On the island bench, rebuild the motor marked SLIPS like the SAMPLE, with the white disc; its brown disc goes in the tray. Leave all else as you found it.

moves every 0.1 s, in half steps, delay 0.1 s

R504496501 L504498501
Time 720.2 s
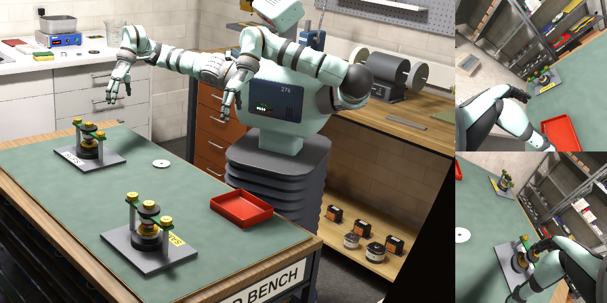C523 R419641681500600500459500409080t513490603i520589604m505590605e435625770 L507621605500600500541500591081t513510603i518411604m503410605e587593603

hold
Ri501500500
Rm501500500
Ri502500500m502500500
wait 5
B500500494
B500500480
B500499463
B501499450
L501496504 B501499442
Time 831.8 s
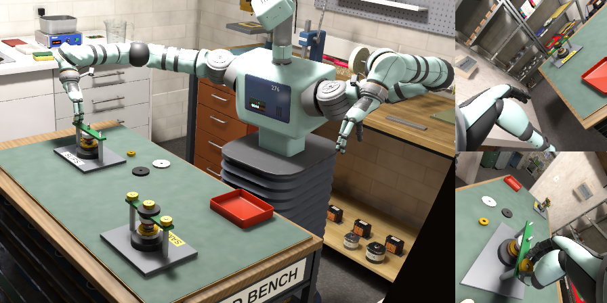C523 R386659673500600499545499411020t513524604i520557605m505557605e424621746 L579620562500600500564500577081t513510603i518411604m503410605e648591627

R502496501502458501500t500499500i500501500m500501500
R503496503502482501500t500499500i500502500m500502500
R503498503t499498500i500502500m500503500
Rt499498500i500503500m500503500
Rt499494500i500504500m500505500
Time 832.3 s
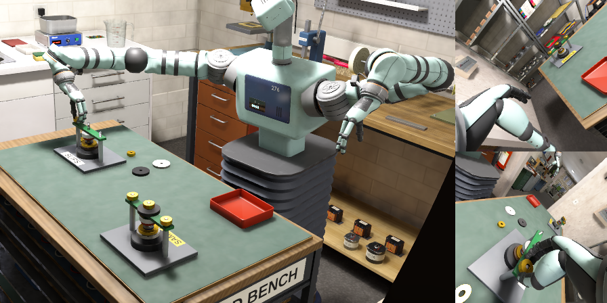C523 R386659673500600500566500425026t513521604i520560606m505559605e423623735 L579620562500600500564500577081t513510603i518411604m503410605e648591627

Rm500503500
hold
hold
R501496502500518500500e501516517
R501496502500540500500
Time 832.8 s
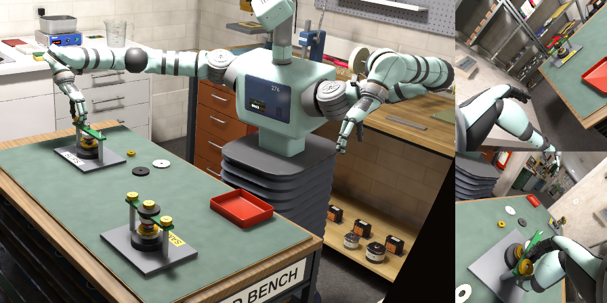C523 R386659672500600500565500424034t513516604i520563606m505563605e423624734 L579621562500600500564500577081t513510603i518411604m503410605e648591627

R501498504499564502500
R503496505499584502500
R503496503500598500500
R504496501498606499500
R504498501498608501500
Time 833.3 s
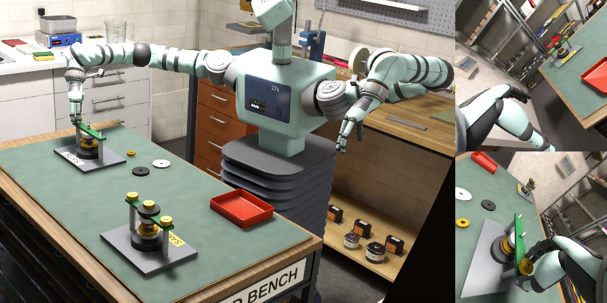C523 R386659673500600502496502400035t513516604i520563606m505563605e425623753 L579620562500600500564500577081t513510603i518411604m503410605e648591627

R504498499498608501500
R504496499498608501500
R502496501499608502500
R500498500500610500500
R498496499500610500500
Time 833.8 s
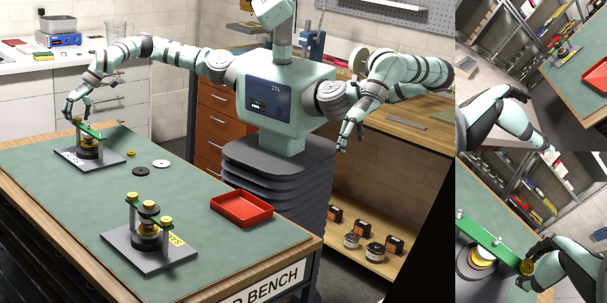C523 R387659673501600501412501452035t513516604i520563606m505563605e427615758 L579620562500600500564500577081t513510603i518411604m503410605e648591627

R500496500499610502500
R502496501501610502500t500502500i500497500m500498500
R502496501502602501500t500505500
R500496500502592501500t500503500
R502496501502572501500t500505500i500494500m500495500e508464425
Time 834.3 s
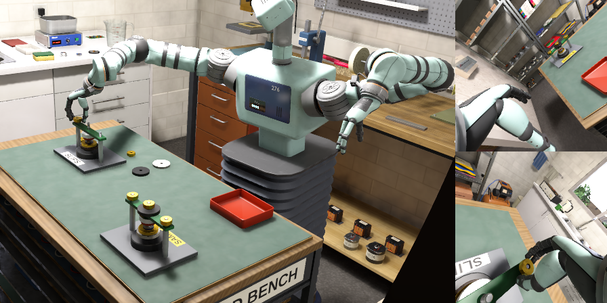C523 R386659672500600499412501548030t513518604i520561606m505561605e424614737 L579621562500600500564500577081t513510603i518411604m503410605e648591627

R502496501502548501500t500504500e514450448
R501494504502510501500t500504500i500495500m500495500
R503494505500470500500t500501499i499498499m500499499
R503496505501438498500t500506498i499496498m500497498
R501496502501416498500t501511497i499494498m500495498
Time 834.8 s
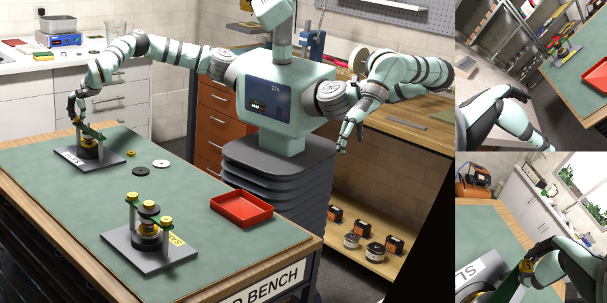C523 R386659672500600500418500558023t513522604i520557606m505558605e425607730 L579621562500600500564500577081t513510603i518411604m503410605e648591628

R501496502498402499500t501513496i499493498e498510581
R501496504498394499500i499493499m500494499
R501496504500390500500t500512497
R501496504500390500500i499492498
R501496504498390499500m499494498
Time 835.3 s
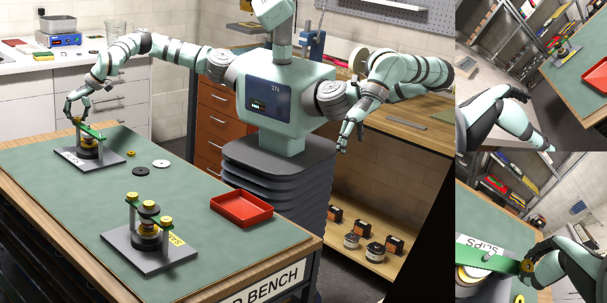C523 R387659673500600501406501466020t514524604i520556605m506557605e426610751 L579620562500600500564500577081t513510603i518411604m503410605e648591627

R501496504499390498500
R499496504498392499500
R499496502498392499500
R499496502499390498500
R498496501499392498500
